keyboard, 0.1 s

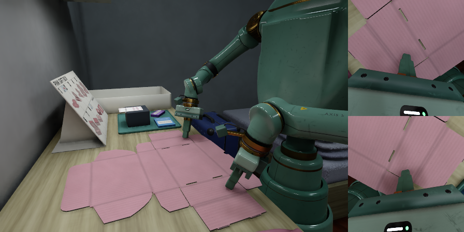R 45 338 796, -17 94 -31, -88 0 48, 0. L 147 338 463, -31 94 16, 47 0 88, 0. Base. Camera 355, 0 30 95, 100 1 0

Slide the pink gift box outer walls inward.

R> d8 w3 e1 L> d3 w1 e1
